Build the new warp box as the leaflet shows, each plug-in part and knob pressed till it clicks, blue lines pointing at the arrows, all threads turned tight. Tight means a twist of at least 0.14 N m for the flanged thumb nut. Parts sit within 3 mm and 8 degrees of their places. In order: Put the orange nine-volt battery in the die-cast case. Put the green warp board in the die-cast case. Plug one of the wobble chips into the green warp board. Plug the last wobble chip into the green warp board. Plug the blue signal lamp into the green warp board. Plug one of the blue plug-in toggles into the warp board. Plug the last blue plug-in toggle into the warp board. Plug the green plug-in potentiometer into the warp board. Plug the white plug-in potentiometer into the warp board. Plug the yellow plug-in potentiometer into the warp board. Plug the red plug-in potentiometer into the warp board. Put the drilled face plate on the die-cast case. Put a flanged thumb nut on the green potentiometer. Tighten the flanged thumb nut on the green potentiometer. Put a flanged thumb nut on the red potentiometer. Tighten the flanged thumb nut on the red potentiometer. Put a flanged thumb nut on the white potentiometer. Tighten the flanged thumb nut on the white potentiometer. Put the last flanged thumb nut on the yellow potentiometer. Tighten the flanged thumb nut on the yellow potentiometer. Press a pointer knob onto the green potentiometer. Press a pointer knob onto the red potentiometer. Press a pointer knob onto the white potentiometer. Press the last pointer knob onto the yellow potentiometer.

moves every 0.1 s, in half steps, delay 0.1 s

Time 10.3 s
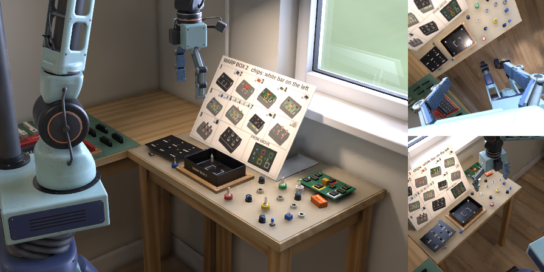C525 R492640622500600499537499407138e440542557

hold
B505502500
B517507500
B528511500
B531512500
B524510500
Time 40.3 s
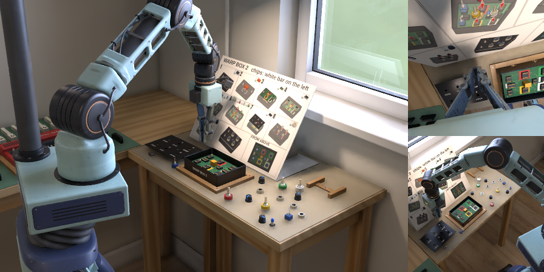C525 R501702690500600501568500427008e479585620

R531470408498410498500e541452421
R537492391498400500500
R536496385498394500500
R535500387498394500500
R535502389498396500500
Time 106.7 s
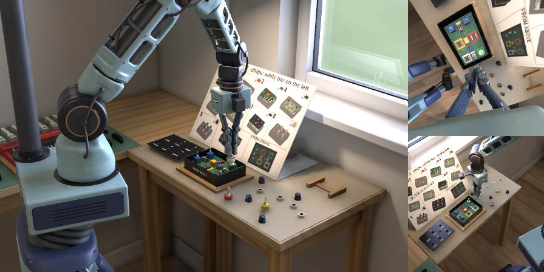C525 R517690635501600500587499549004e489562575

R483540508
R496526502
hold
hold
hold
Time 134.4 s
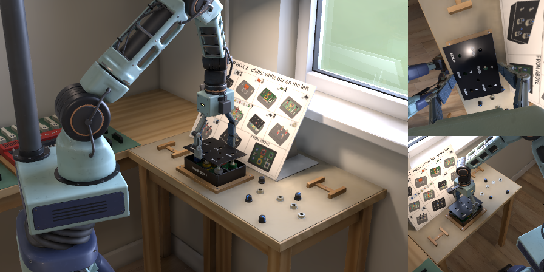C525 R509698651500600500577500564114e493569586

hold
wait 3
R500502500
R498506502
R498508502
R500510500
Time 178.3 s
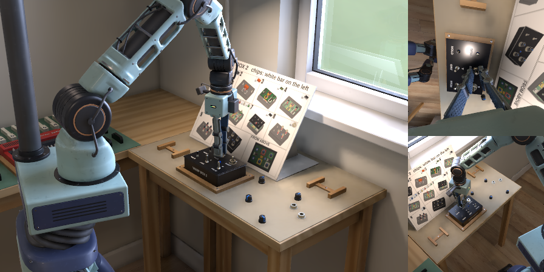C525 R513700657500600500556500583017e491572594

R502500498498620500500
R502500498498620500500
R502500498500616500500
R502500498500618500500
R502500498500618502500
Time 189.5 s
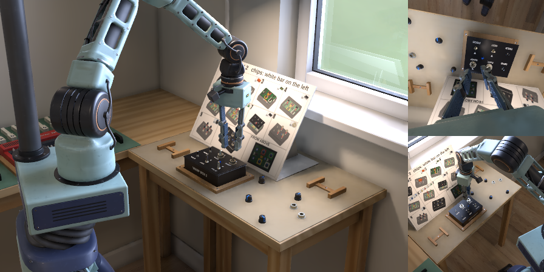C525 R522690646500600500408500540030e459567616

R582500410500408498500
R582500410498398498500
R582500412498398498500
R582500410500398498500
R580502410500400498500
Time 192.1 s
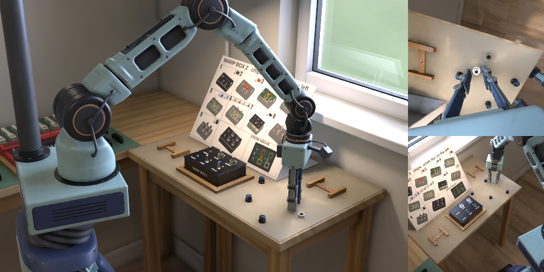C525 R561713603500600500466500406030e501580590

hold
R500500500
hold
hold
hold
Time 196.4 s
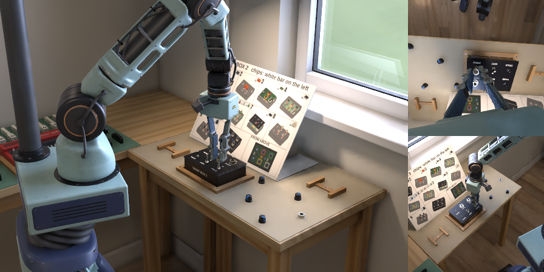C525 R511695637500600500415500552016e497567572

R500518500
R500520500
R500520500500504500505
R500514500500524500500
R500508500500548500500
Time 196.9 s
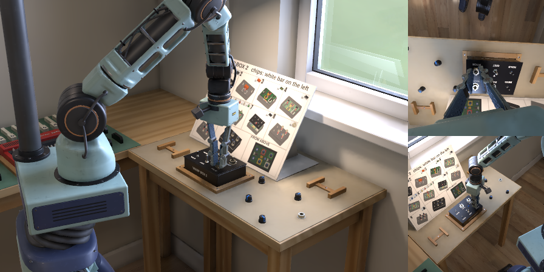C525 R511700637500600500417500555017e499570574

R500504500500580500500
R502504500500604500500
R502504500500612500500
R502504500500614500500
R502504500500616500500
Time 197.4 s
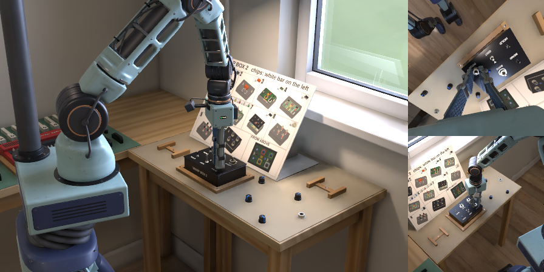C525 R511700637500600500487500599017e493566580

R502504500500614500500
R502502500500616500500
R502502500500616500500
R502502500500616500500
R502502500500616500500
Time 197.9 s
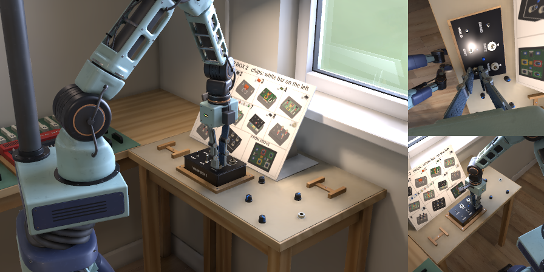C525 R511700637500600500582500558017e485562587

R502502500500616500500
R502502500500616502500
R502502500500616502500
R502502500500616500500
R502502500500614500500
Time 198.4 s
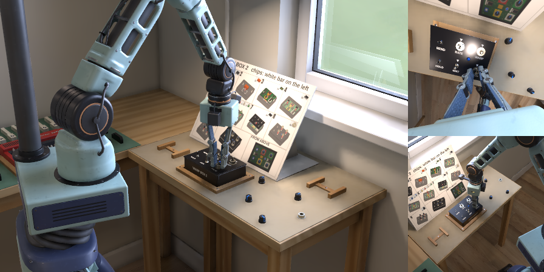C525 R511700637500600500589500454017e477561595

R502502500500614500500
R502502500500616500500
R500502500500614500500e468504532
R500502500500614500500
R500502500500614500500
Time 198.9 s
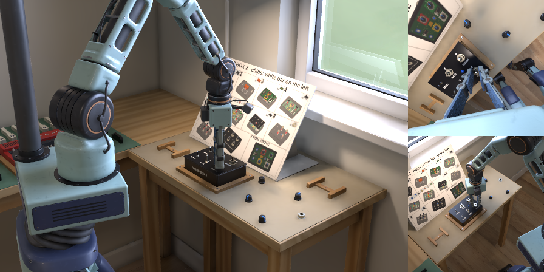C525 R511700637500600500511500401017e469561602

R502502500502614500500
R502502500502614500500
R502502500500614500500
R502502502500612500500
R502502500500612500500
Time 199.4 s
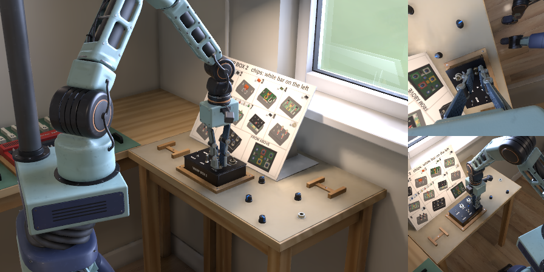C525 R511700637500600500412500453017e461563610

R502502500500614500500
R502502500500614500500
R502502502500614500500
R502502502500614500500
R502502502500606500500
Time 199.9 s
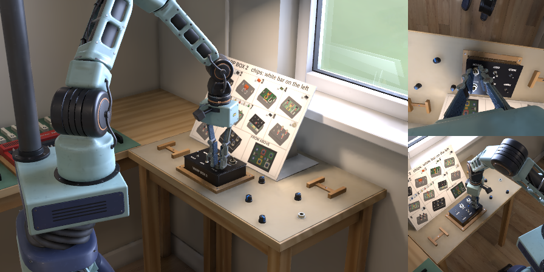C525 R511700637500600500412500547017e453567618

R502502500500566500500e478518521
hold
hold
hold
R502502500500474500510
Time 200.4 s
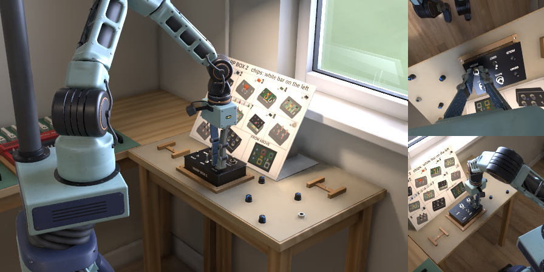C525 R511700637500600500446500584017e448570622

R502502500500446498509
R502502500500416498500
R502502500500392500500
R502502500500380500500
R502502500500380498500
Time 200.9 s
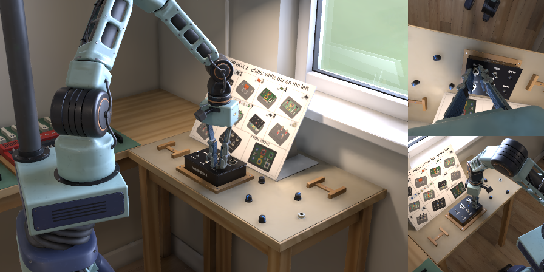C525 R511700637500600500409500541017e453567618

R498500500500382500500
R498498500500382500500
R500498500500382500500
R500500500500382500500
R500500502500382500500
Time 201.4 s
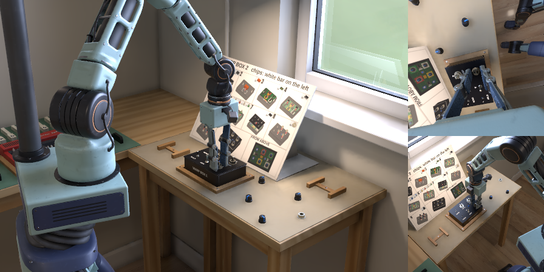C525 R511700637500600500432500426026e462563609

R500500500500382500500
R500500500500382498500
R500500500500380498500
R500500500500382500500
R500500500500384500500
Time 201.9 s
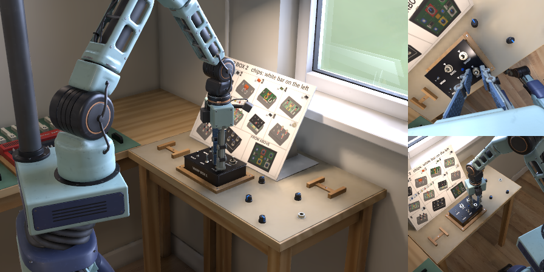C525 R511700637501600500538500407026e470561602

R500500500500384500500
R498500500498380500500
R500500498498380498500
R500500500500384500500
R500500500500384500500
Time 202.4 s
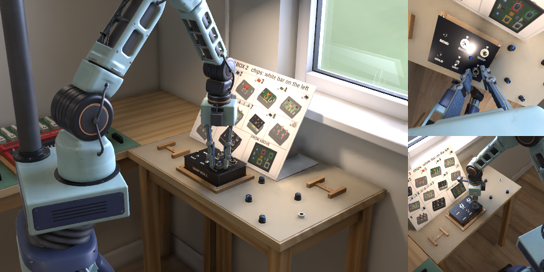C525 R511700637501600500600499494026e478561594

R500500500500384500500
R498500500500382500500
R500500500500384500500
R500500500500384500500e525508477
R500500500500382500500
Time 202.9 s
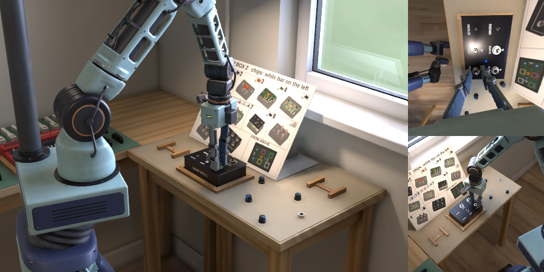C525 R511700637500600500559500581026e487563586

R500500498500382498500
R500502498500382500500
R500502500500382500500
R500500502500390500500
R500500500500432500500
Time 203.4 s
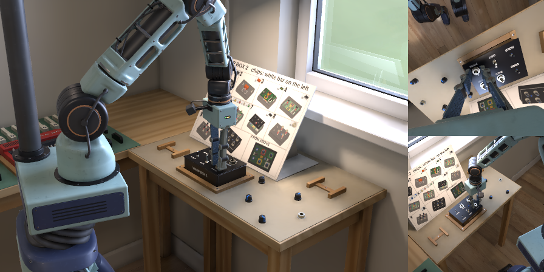C525 R511700637500600500444500583026e495567579

R500500500500484500486
R500500500500546500500
R500500500500596500500
R500500500502616500500
R500500500502618500500
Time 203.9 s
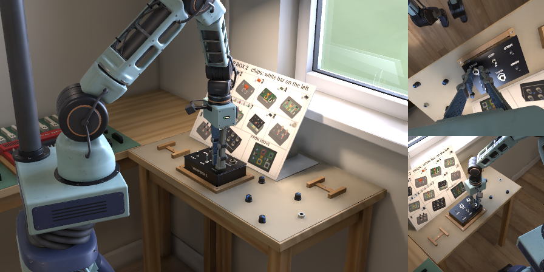C525 R511700637500600500469500595017e494567579

R500500500500618502500
R500500500500618502500
R500500500500620500500
R500500500498618500500
R500500500498616500500
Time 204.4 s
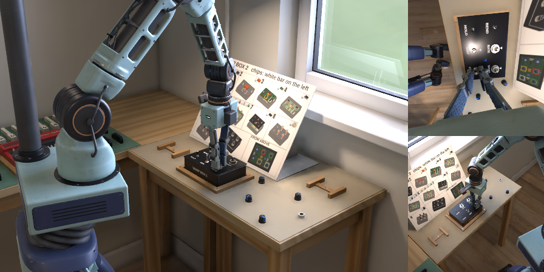C525 R511701637500600500573500569017e486563587

R500500500500616500500
R500500500500616500500
R500500500500618502500
R500500500500618502500
R500500500500616500500
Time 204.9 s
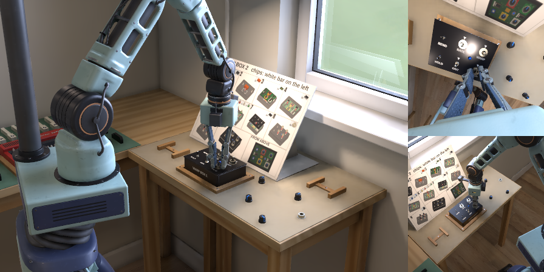C525 R511701637500600500593500464017e478561595

R500500500500618500500
R502500500500616500500
R502500500500616500500
R502500500502618500500
R502500500502618500500
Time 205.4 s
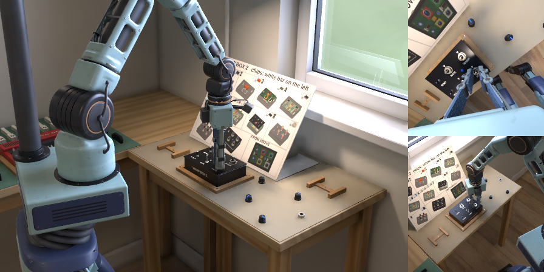C525 R511701637500600500509500400017e470561602

R502500500500616500500
R502500500500620500500
R502500500500618500500
R502500500500618500500
R502500500500616500500
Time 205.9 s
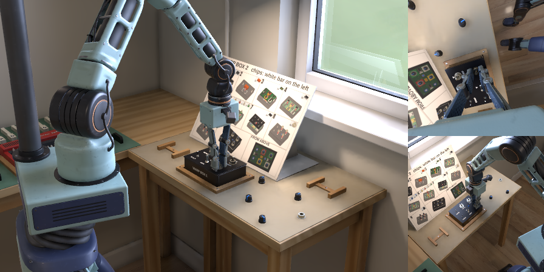C525 R511701637500600500420500440017e462563610

R502502500500618500500e462516535
R500502500500616500500
R500502500500616500500
R502502500500608500500
R502502500500570500500
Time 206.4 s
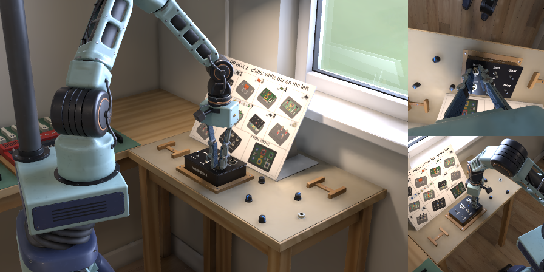C525 R511701637500600500416500554017e453567618

hold
hold
R502500500500500500500
hold
hold
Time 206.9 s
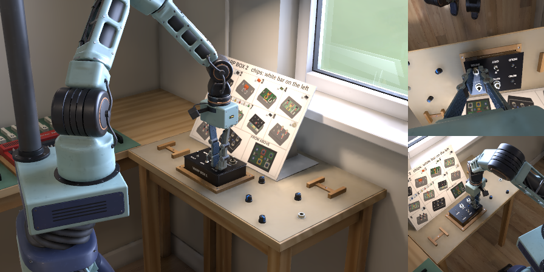C525 R511701637500600500429500571017e450569621

R502500500500472500510
R502500500500444500509
R500500500500416500500
R498502500500392498500
R498500500500382498500
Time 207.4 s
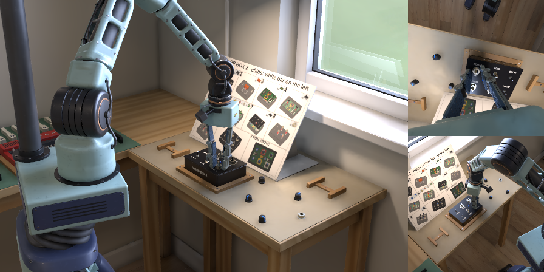C525 R511701637500600500404500529026e453567618

R500500500500384500500
R500500500500384500500
R500500500500384500500
R500498500500382498500
R500498500500382498500
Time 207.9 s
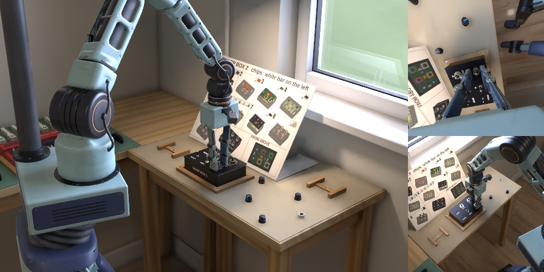C525 R511701637500600500432500427026e462563610

R500500498498382500500
R500500500498382500500
R500500502500382500500
R500500500500384500500
R500500498500384500500
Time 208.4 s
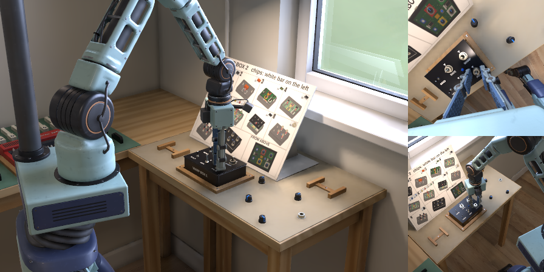C525 R511701637500600500526500403026e470561602

R500500500500382500500
R500500500500384500500
R500500500500384500500
R498500500500384500500
R500500500500384498500
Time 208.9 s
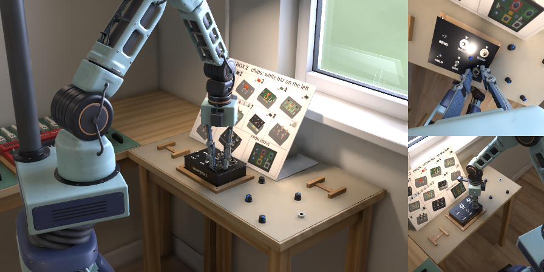C525 R511701637500600500598500481026e478561594

R500500500500382498500
R500500500500382500500
R500500498500382500500e527508475
R500502498500382500500
R498502500500382500500
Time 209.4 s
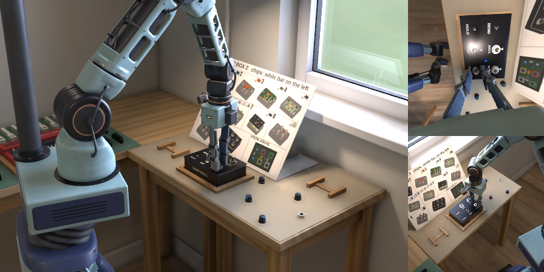C525 R511701637500600500551500586026e486563587

R500500500500384498500
R500500500500384498500
R500500500500384500500
R500500500500384500500
R500500500500392500500
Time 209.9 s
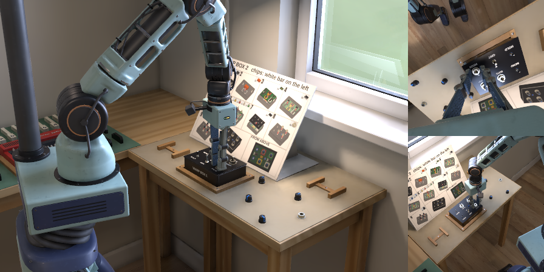C525 R511701637500600500446500584026e495567579

R500500500500430500500
R500500500500482500486
R500500500500546500500
R500500500500596500500
R500500500500616500500
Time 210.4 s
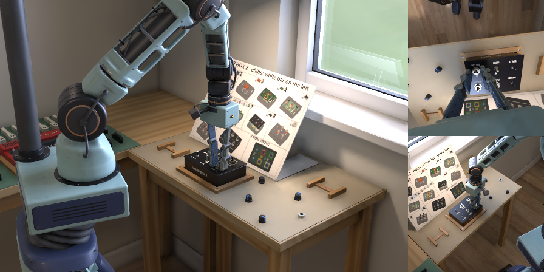C525 R511701637500600500433500574026e498569576

R500500500500618500500
R500500500500616502500
R500500500500618502500
R500500500500618500500
R500500500500616500500
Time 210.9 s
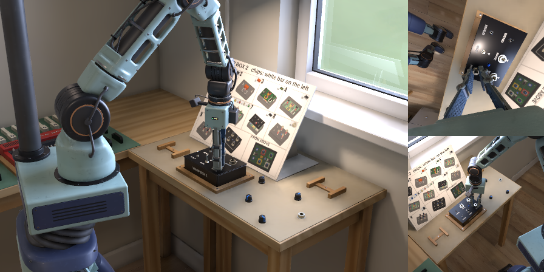C525 R511701637500600500537500593017e490564584

R500500500500618500500
R500500500500618500500
R500500500500618500500
R500500500500616502500
R500500500500616502500
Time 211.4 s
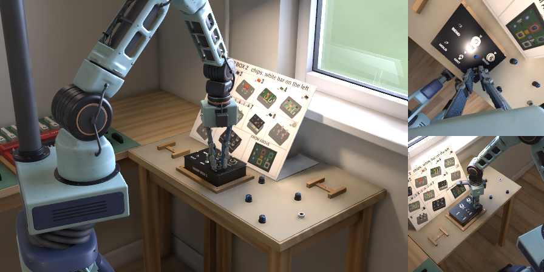C525 R511701637500600500598500518017e481562591

R500500500500616500500
R500500500500616500500
R500500500500616502500
R500500500500618502500
R500500500500618502500
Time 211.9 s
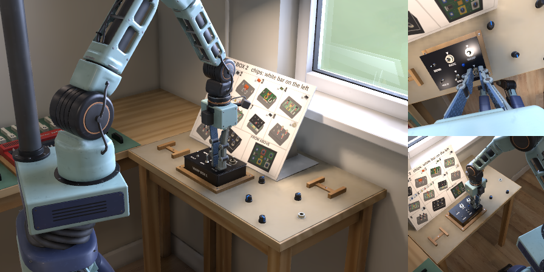C525 R511701637500600500550500414017e473561599

R500500500500616500500
R500500500500616500500
R500500500500616500500
R500500500500618500500
R500500500500618500500e464512533
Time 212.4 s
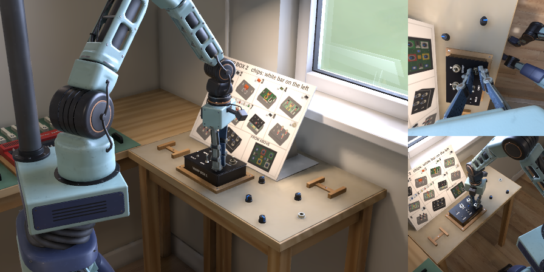C525 R511701637500600500445500416017e465562607

R500500500502618500500
R500500500500616500500
R500502502500616500500
R500502500500618500500
R502502500500610500500
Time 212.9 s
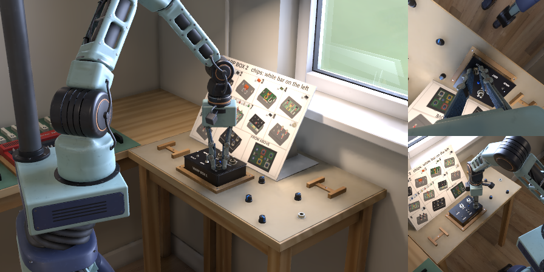C525 R511701637500600500401500512017e456566615

R502500502500570500500
hold
hold
hold
R502500500500504500490
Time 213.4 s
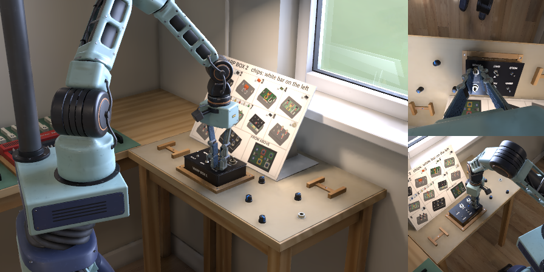C525 R511701637500600500415500552017e452568619

R502500500500510500500
R502500500500510500500
R502500502500508500500
R502500502500506500500
R502500500500504500500
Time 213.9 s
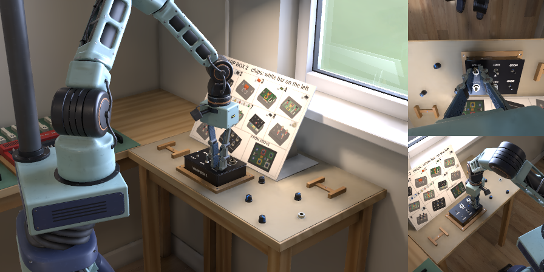C525 R511701637500600500419500559016e451569620

hold
hold
R502500500500522500505
R502500500500546500500
R502500500500554500500
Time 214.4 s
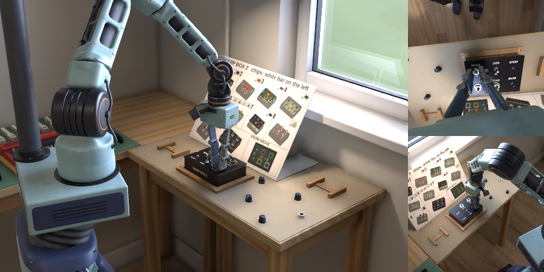C525 R511701637500600500425500566017e451569620

R502500500502552500490
R502500500502538500500
R502500500500522500500
R502500500500512500500
R502500500500508500500
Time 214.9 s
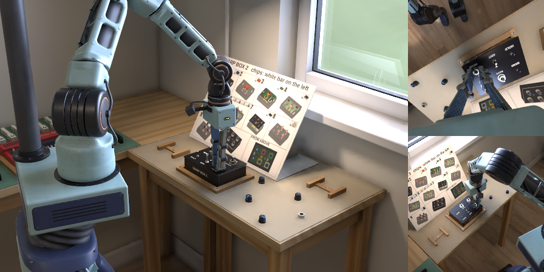C525 R511701637500600500457500590016e448571623

R502500500500506500500
R502500500500504500500
hold
hold
R502500500500476500510
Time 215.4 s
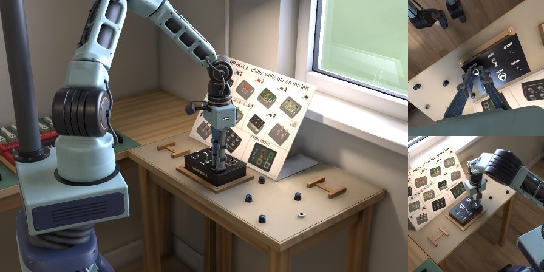C525 R511701637500600500461500592016e447572623

R502500500500450500509
R500502500500424500500
R498500500500402500500
R500500500500392498500
R500498500500392498500
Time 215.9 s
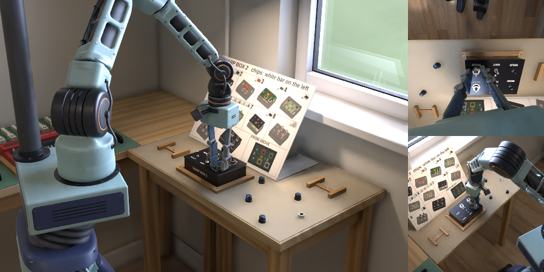C525 R511701637500600500413500550026e452569619

R498498498500392500500
R500500500500400500500
R500500500500438500500
R500500500500484500486
R500500500500542500500e484508516
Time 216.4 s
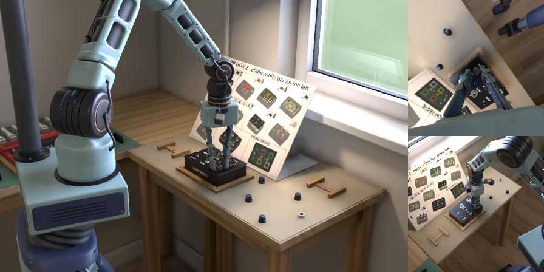C525 R511701637501600500404500473025e459564613

R500500500500586502500
R500500502500604500500
R500500502500608500500
R502500500500608500500
R502500500500600500500
